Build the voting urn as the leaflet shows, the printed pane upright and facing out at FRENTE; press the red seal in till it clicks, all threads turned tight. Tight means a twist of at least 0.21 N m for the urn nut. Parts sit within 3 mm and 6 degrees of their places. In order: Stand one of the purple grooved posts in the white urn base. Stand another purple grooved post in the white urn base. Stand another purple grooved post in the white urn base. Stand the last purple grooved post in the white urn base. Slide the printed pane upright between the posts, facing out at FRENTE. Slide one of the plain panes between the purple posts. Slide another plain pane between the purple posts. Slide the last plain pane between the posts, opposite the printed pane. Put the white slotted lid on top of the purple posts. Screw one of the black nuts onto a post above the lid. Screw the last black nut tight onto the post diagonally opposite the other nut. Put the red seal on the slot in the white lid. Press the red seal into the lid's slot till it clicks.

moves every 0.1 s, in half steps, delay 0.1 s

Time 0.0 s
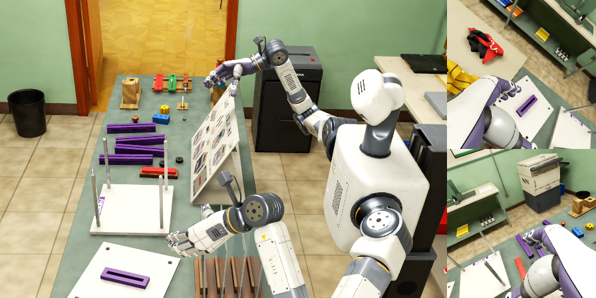C533 R502690641450563441424500565096t515488623i521606624m504606625r487607622l472604602e587731667 L485702485460549578570462560096t515512623i521394624m504394625r487393622l472396602e555724409

hold
R500498500 L500498500
R500490500e500490500 L500490500e500490500
R500478500e500478500 L500478500e500478500
R500466500e500466500 L500466500e502466499
R500458500e500458500 L500458500e500458500
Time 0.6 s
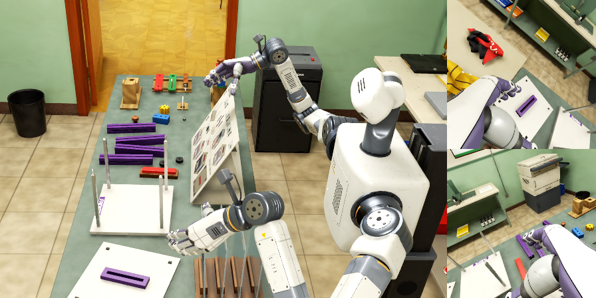C533 R502688641450563441424500565096t515488623i521606624m504606625r487607622l472604602e587729668 L485700485460549578570462560096t515512623i521394624m504394625r487393622l472396602e554722409

R500448500e499448503 L500448500e498452501
R500442500e499442503 L500442500e494448502
R500444500e499444503 L500444500e496448501
R500450500e498450501 L500450500e498452501
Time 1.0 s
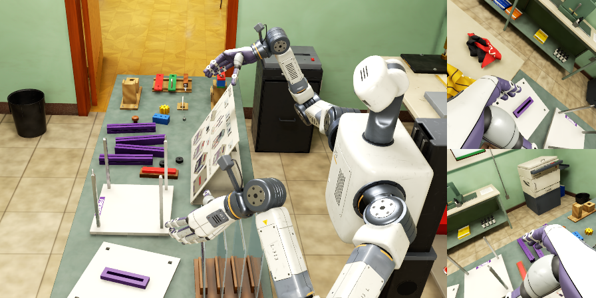C533 R502678641450563441424500565096t515488623i521606624m504606625r487607622l472604602e587719668 L485691485460549578570462560096t515512623i521394624m504394625r487393622l472396602e554713409

R500454500e500456500 L500456500e500454500
R500458500e502458499 L500458500e502456499
R500456500e502456499 L500456500e502454499
R500454500e500454500 L500452500e500452500
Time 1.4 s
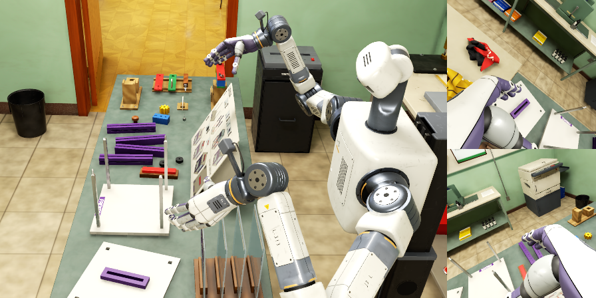C533 R502670641450563441424500565096t515488623i521606624m504606625r487607622l472604602e587709668 L485682485460549578570462560096t515512623i521394624m504394625r487393622l472396602e554704409

R500454500e500456500 L500454500e500454500
R500454500e500454500 L500454500e500454500
R500456500e500456500 L500456500e502456499
R500458500e500458500 L500458500e500456500
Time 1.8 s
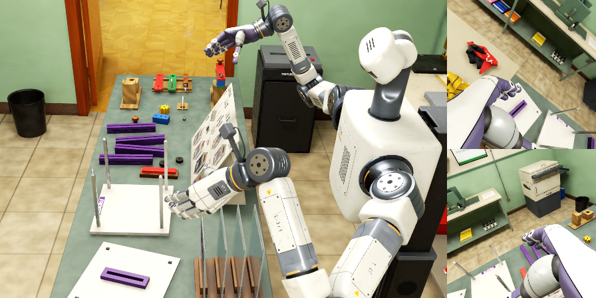C533 R502661641450563441424500565096t515488623i521606624m504606625r487607622l472604602e587701668 L485673485460549578570462560096t515512623i521394624m504394625r487393622l472396602e554694409

R500460500e500460500 L500460500e500460500
R500456500e500458500 L500456500e498458501
R500454500e500456500 L500454500e500456500
R500456500e500456500 L500456500e502454499
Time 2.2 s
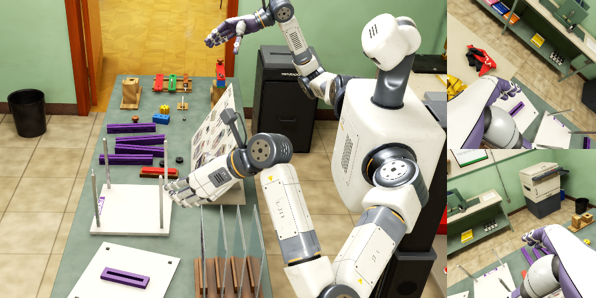C533 R502653641450563441424500565096t515488623i521606624m504606625r487607622l472604602e587692668 L485665485460549578570462560096t515512623i521394624m504394625r487393622l472396602e554686409

R500458500e500458500 L500458500e502458499
R500458500e500458500 L500458500e500458500
R500458500e500458500 L500458500e500458500
R500460500e500460500 L500460500e500458500
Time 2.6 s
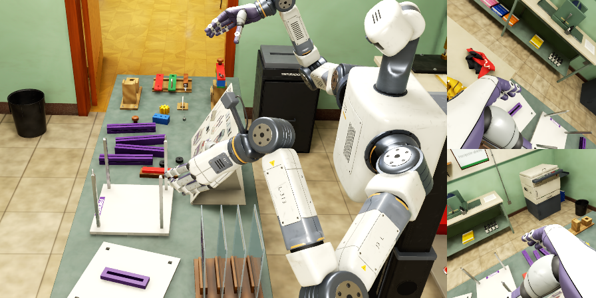C533 R502643641450563441424500565096t515488623i521606624m504606625r487607622l472604602e587684668 L485655485460549578570462560096t515512623i521394624m504394625r487393622l472396602e554678409

R500460500e500460500 L500460500e500460500
R500462500e501462497 L500462500e503462501
R500470500e501470494 L500470500e508464497
R500482500e501482494 L500480500e508474497
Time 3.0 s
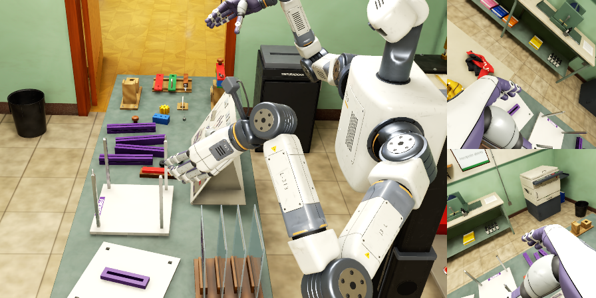C533 R502635641450563441424500565096t515488623i521606624m504606625r487607622l472604602e587676668 L485648485460549578570462560096t515512623i521394624m504394625r487393622l472396602e554670409

hold
hold
hold
hold
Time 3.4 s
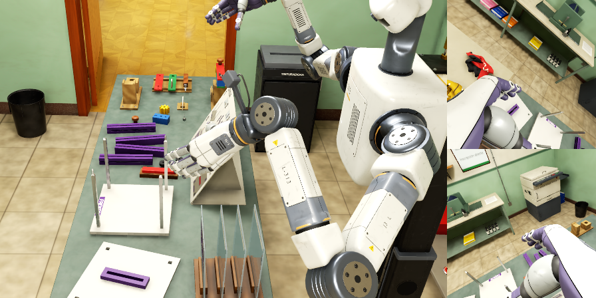C533 R502633641450563441424500565096t515488623i521606624m504606625r487607622l472604602e587674667 L485645485460549578570462560096t515512623i521394624m504394625r487393622l472396602e555667409

hold
hold
B500496504
L500500500 B500487514
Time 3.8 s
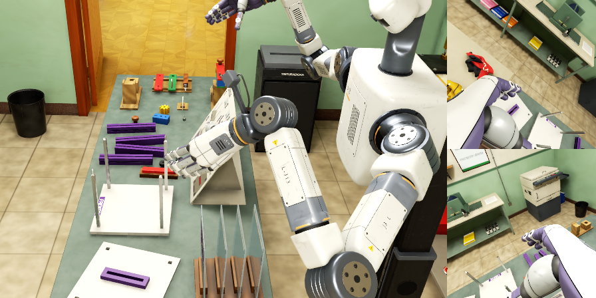C533 R502633641450563441424500565096t515488623i521606624m504606625r487607622l472604602e587674667 L485645485460549578570462560096t515512623i521394624m504394625r487393622l472396602e555667409

B500475527
B500463539
B498453548
B496444557
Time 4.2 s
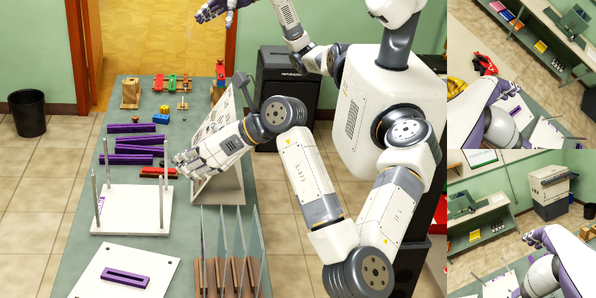C533 R492633642455564437418500558096t515488623i521606624m504606625r487607622l472604602e577674674 L489646484453549574564461566096t515512623i521394624m504394625r487393622l472396602e563667414

B494438564
B490436567
B486435569
B484437567
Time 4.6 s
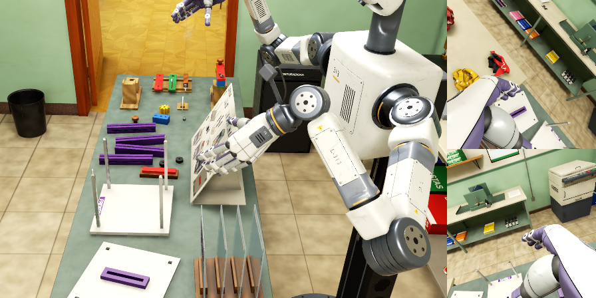C533 R477633644466563430410500544096t515488623i521606624m504606625r487607622l472604602e553674691 L500645488442549565553462576096t515512623i521394624m504394625r487393622l472396602e586667432

B483443562
B482449557
B482459547
B485469537
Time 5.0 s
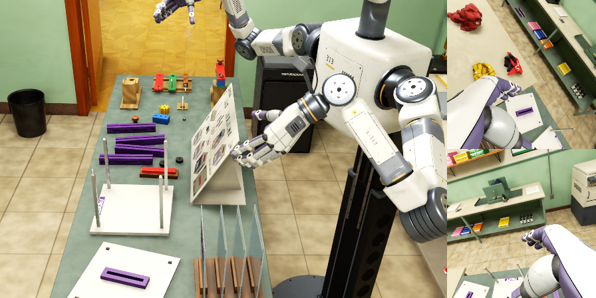C533 R463633644481563425403500524096t515488623i521606624m504606625r487607622l472604602e530674703 L517645496430549552536462585096t515512623i521394624m504394625r487393622l472396602e611667455

B490479525
B495490513
hold
hold
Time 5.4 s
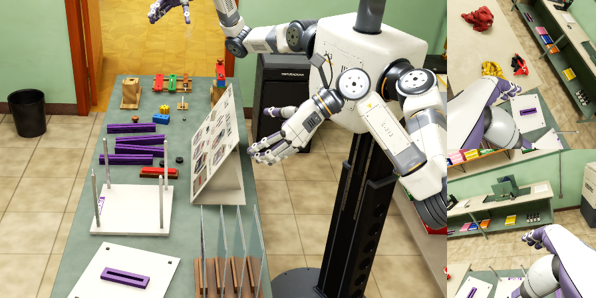C533 R460633643486563424402500518096t515488623i521606624m504606625r487607622l472604602e521674707 L524645499427549547531462587096t515512623i521394624m504394625r487393622l472396602e622667467

hold
hold
hold
R501500504
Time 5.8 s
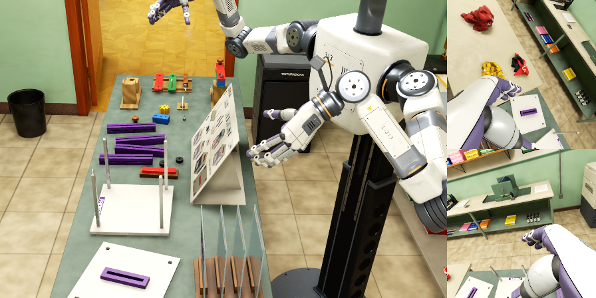C533 R461633642486563424402500518096t515488623i521606624m504606625r487607622l472604602e521674707 L523645497427549548531461587096t515512623i521394624m504394625r487393622l472396602e621667466

hold
hold
hold
hold
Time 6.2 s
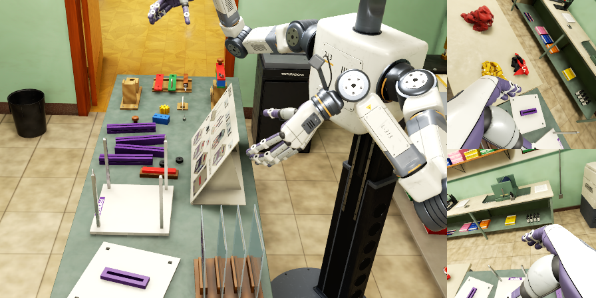C533 R460633642486563424402500518096t515488623i521606624m504606625r487607622l472604602e521674707 L523645498427549548531462587096t515512623i521394624m504394625r487393622l472396602e621667467

hold
hold
Ri501500500r500487501l500497502
Ri502500500m501500500r500460494l502476507
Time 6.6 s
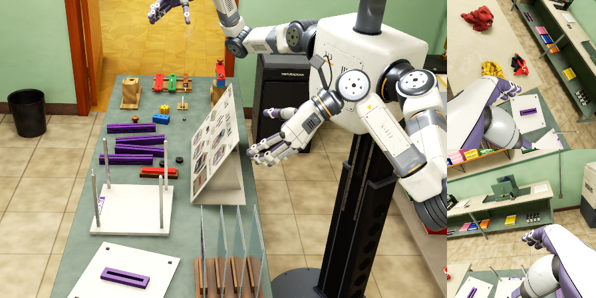C533 R461633642486563424402500518096t515488623i521606624m504606625r487606622l472604602e521674707 L523645498427549548531462587096t515512623i521394624m504394625r487393622l472396602e621667467

Rm502500500r502439468l506444494
Ri502500500m502500500r503448451l507439465
Rr502474452l504461454
Rr501495473l502489464
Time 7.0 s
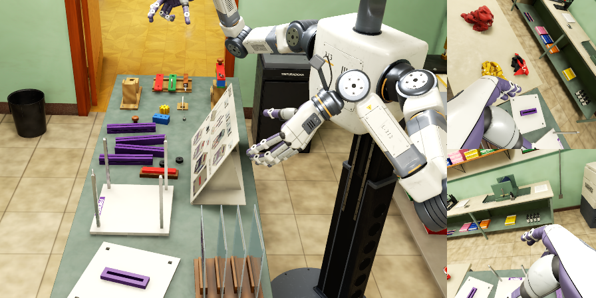C533 R461633642486563424402500518096t515488623i523605624m506606625r489545594l477549597e521674707 L523645498427549548531462587096t515512623i521394624m504394625r487393622l472396602e621667467

Rl500500488
Rt500502501i500497501m500498500l501501494
R496504505502502506500t500512501i500485501m500488500r500500499
R490512514503506515500
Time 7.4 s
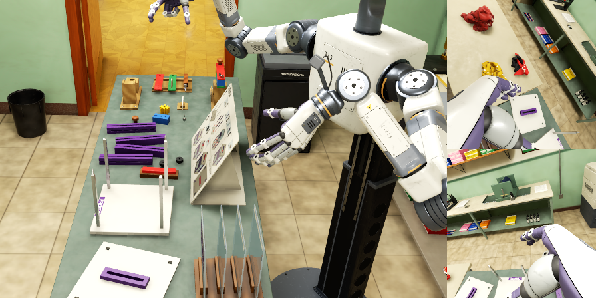C533 R460633642486563424402500519096t515489623i524604625m506605625r490540567l479539561e521674707 L523645498427549548531462587096t515512623i521394624m504394625r487393622l472396602e621667467

R481524525504510528500t500514501i500489500m500488500
R472534533506512542500t500512500i500490500m500488500
R466548539514514550500t500513500i500489500m500488500
R463556542519514554500t500512500i500489500m500488500
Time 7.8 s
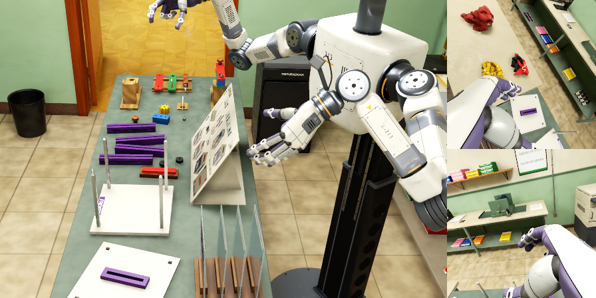C533 R457637646471562427404483523071t515504625i524589626m506591625r490540566l479539560e525684703 L523645498427549548531462587096t515512623i521394624m504394625r487393622l472396602e621667467

R462564537528510553500t500511500i500490500m500488500
R463572534536508550500t500503500i500495500m500495500
R466580528543504543500t500502500i500497500m500495500
R470586523549500537500t500499500i500498500m500499500
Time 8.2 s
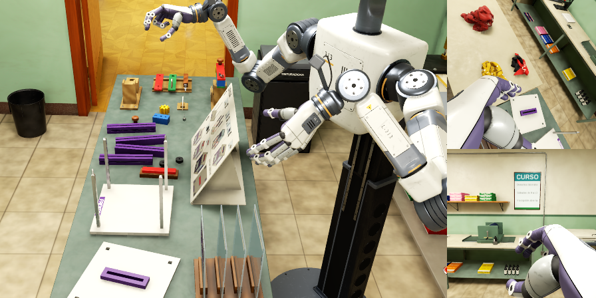C533 R447650655443558443421443522045t515516625i524575626m506577625r490540566l479539560e538703695 L523645498427549548531462587096t515512623i521394624m504394625r487393622l472396602e621667467

R472592516554496531500t500511499i499493499m500494499r500500499l500500499e572516510
R476600511557492524500t500501500i500499500m500499500r501500500l500500501
R481606508558488519500t500501500i500501500r500500501l500500501
R486610507558484514500r500500501
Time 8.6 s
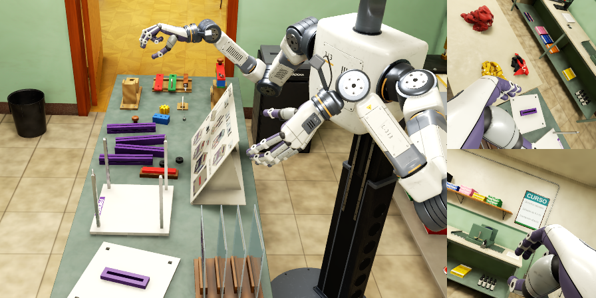C533 R442669659432563462433426495037t515521624i523572625m506573625r490540566l479539560e552707695 L523645498427549548531462587096t515512623i521394624m504394625r487393622l472396602e621667467

R489614505559480509500
R492618506557478503500l500500499
R496620505554476498500
R500622507552474494500
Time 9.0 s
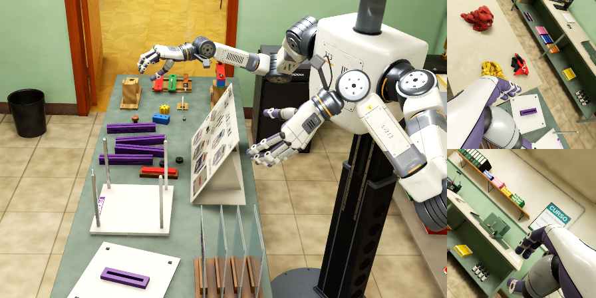C533 R440691661433571479440431459040t515519624i524574626m506574625r490540566l479539560e560699706 L523645498427549548531462587096t515512623i521394624m504394625r487393622l472396602e621667467

R503620508547470491500e480414557
R506620508543468486500e466424542
R508618512540466481500e457450522
R507620514538464477500
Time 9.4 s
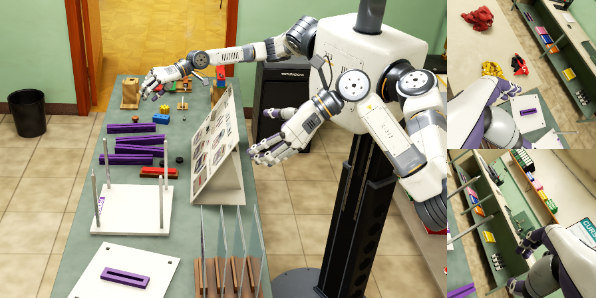C533 R441712662439579489446449433040t515519624i524574626m506574625r490540566l478539559e557684717 L523645498427549548531462587096t515512623i521394624m504394625r487393622l472396602e622667467

R508616516534460475500
R511616519530460473500
R513616523528458469500
R512614526524458467500
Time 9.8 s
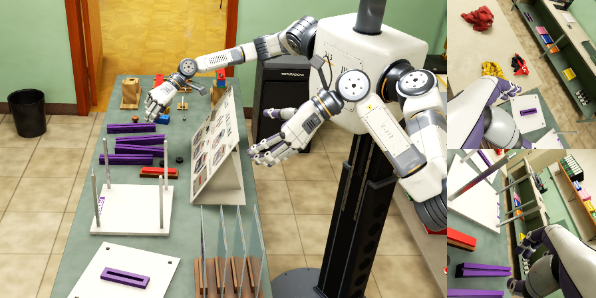C533 R443739666458590496462478410040t515519624i524574626m506574625r490540566l478539559e547682716 L523645498427549547531462587096t515512623i521394624m504394625r487393622l472396602e621667467

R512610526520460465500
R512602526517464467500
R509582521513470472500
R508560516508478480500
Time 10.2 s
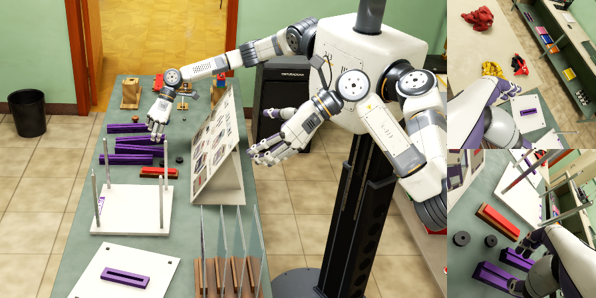C533 R447760671479598499485496401040t515519624i524574626m506574625r490540566l478539559e534685708 L523645498427549547531462587096t515512623i521394624m504394625r487393622l472396602e621667467

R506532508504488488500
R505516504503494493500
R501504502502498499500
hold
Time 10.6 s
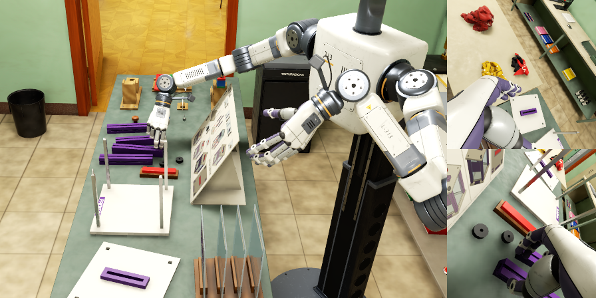C533 R448766673486599501493500400040t515519624i524574626m506574625r490540566l478539559e527688702 L523645498427549548531462587096t515512623i521394624m504394625r487393622l472396602e621667467

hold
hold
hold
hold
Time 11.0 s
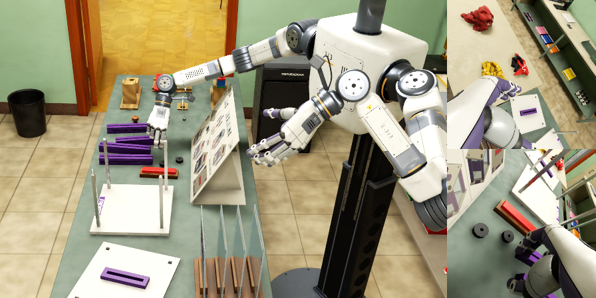C533 R448766673486599501493500400040t515519624i524574626m506574625r490540566l478539559e527688702 L523645498427549548531462587096t515512623i521394624m504394625r487393622l472396602e621667467

R500480500
R500458500
R500426500e506452537
R500406500e506438544
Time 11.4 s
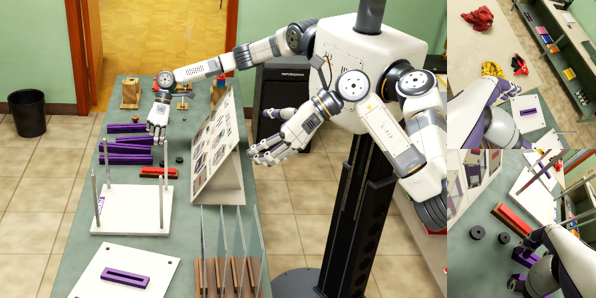C533 R448761673486599501493500400040t515519624i524574626m506574625r490540566l478539559e528687704 L523645498427549548531462587096t515512623i521394624m504394625r487393622l472396602e621667467

R500392500e506430544
R501396497e504436535
R501418497e502448525
R500444500
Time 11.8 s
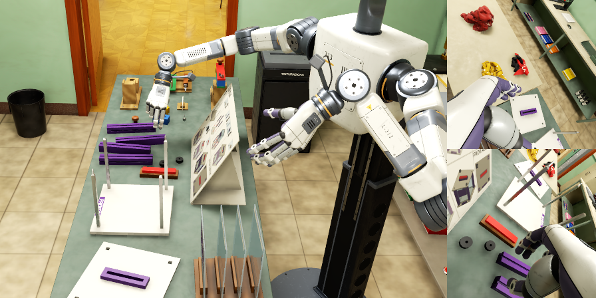C533 R448744673486599501493500400040t515519624i524574626m506574625r490540566l478539559e529674712 L523645498427549548531462587096t515512623i521394624m504394625r487393622l472396602e621667467

R500470500
hold
hold
hold
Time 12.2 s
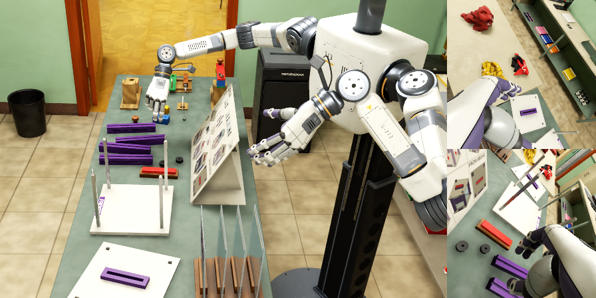C533 R448736672486599501493500400040t515519624i524574626m506574625r490540566l478539559e529670714 L523645498427549548531462587096t515512623i521394624m504394625r487393622l472396602e622667467

hold
R500502500 L500502500
R500510500e500510500 L500510500e500510500
R500526500e500524500 L500524500e500526500
R500544500e500540500 L500542500e503540501
R500556500e499550498 L500556500e506550501
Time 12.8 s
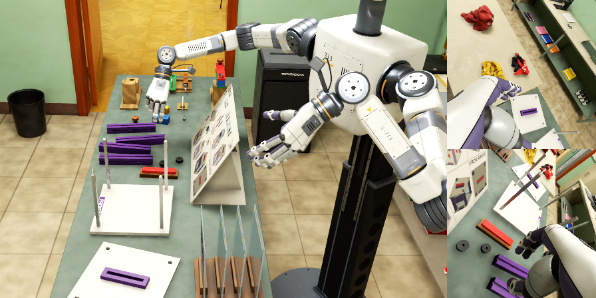C533 R448738673486599501493500400040t515519624i524574626m506574625r490540566l478539559e529672714 L523647498427549548531462587096t515512623i521394624m504394625r487393622l472396602e622669467

R498556501e499554498 L500558500e506552501
R500552500e499552498 L500552500e500552500
R500546500e500548500 L500546500e497548499
R500544500e500546500 L500544500e497546499
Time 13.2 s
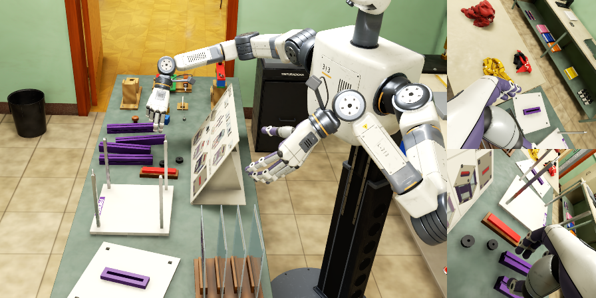C533 R448749673486599501493500400040t515519624i524574626m506574625r490540566l478539559e529682713 L523658498427549547531462587096t515512623i521394624m504394625r487393622l472396602e623678467

R500538500e501542502 L500540500e494542499
R500524500e499530503 L500524500e492530498
hold
hold
